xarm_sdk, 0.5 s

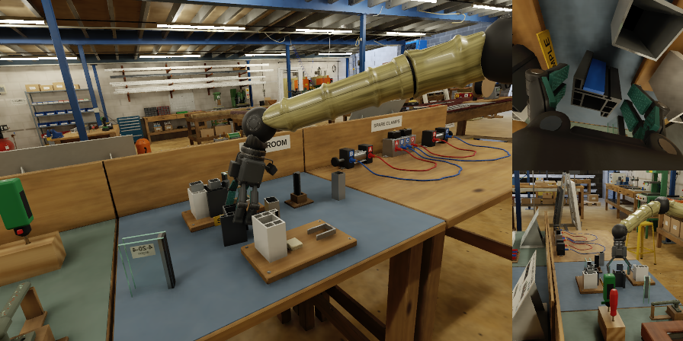R 900 -156 69, 10 32 -94, -96 28 0, 96. Camera 348 118 350, 82 -50 -27, -54 -83 -9
arm.set_servo_cartesian([900.1, -156.3, 68.7, -179.8, 19.5, -106.3])
arm.set_gripper_position(729)

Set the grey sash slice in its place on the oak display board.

arm.set_servo_cartesian([899.7, -156.1, 68.9, -179.7, 19.5, -106.3])
arm.set_gripper_position(454)
